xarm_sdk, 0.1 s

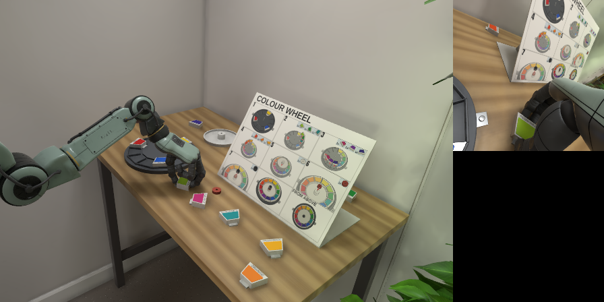R 706 -10 24, 1 0 -100, 67 -75 1, 38, tips 19 26 149, 31 83 150, 8 83 150, -13 49 79. Base. Camera 188 -756 615, 60 65 -47, 75 -66 5
arm.set_servo_cartesian([705.9, -10.2, 23.8, 179.7, -0.2, 41.8])
arm.set_gripper_position(277)
arm.move_thumb(19.3, 26.1, 148.9)
arm.move_index(31.1, 82.6, 150.2)
arm.move_middle(8.1, 82.9, 150.2)
arm.move_ring(-13.2, 48.7, 79.4)
base.move(0.0, 0.0, 0.0)

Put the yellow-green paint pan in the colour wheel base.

arm.set_servo_cartesian([705.8, -10.2, 23.9, 179.7, -0.2, 41.8])
arm.set_gripper_position(166)
arm.move_thumb(19.8, 28.7, 148.1)
arm.move_index(31.0, 81.0, 150.2)
arm.move_middle(8.1, 81.4, 150.1)
arm.move_ring(-13.3, 48.9, 79.3)
